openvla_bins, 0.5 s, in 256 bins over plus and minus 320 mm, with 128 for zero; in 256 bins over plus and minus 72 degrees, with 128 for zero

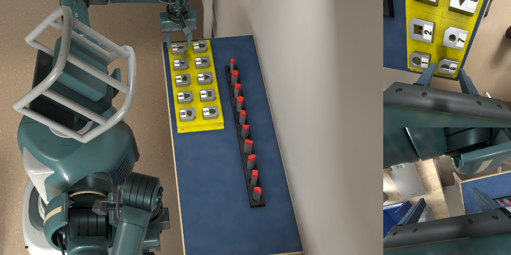R -87 235 1219, 0 58 81, -11 -81 58, 110. L -41 -274 1919, 1 58 81, -99 9 -5, 56. Base. Camera 1429, -1 -59 -81

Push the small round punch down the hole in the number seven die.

128 128 128 128 128 128 255 154 131 110 128 132 133 61 128 128 128
